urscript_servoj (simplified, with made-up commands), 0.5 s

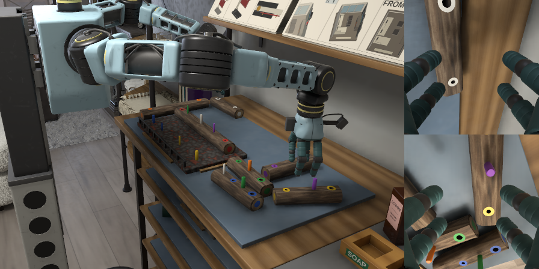R joints 105 61 -120 80 -79 76 -51, 516 -409 108, -1 1 -100, -40 -92 -1, 52, tips 19 -34 131, 19 34 131, -19 34 131, -19 -34 131. L joints 99 40 -111 89 -106 60 64, 618 206 122, 44 4 -90, 89 13 44, 56, tips 19 37 131, 19 -36 131, -19 -36 131, -19 36 131. Torso joints 745. Base. Camera -53 -1084 572, 37 83 -41, 92 -40 1
right: servoj([1.8396, 1.0661, -2.0888, 1.3977, -1.3784, 1.3190, -0.8904])
right: rq_move(136)
right: set_thumb([0.019, -0.034, 0.131])
right: set_index([0.019, 0.034, 0.131])
right: set_middle([-0.019, 0.034, 0.131])
right: set_ring([-0.019, -0.034, 0.131])
left: servoj([1.7233, 0.6997, -1.9402, 1.5483, -1.8513, 1.0458, 1.1123])
left: rq_move(127)
left: set_thumb([0.019, 0.037, 0.131])
left: set_index([0.019, -0.036, 0.131])
left: set_middle([-0.019, -0.036, 0.131])
left: set_ring([-0.019, 0.036, 0.131])
set_torso([0.745])
set_base([0.000, 0.000, 0.0000])

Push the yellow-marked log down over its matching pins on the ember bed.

right: servoj([1.8116, 1.0637, -2.0764, 1.3002, -1.3729, 1.3201, -1.0521])
right: rq_move(134)
right: set_thumb([0.019, -0.034, 0.130])
right: set_index([0.019, 0.035, 0.131])
right: set_middle([-0.019, 0.035, 0.131])
left: rq_move(126)
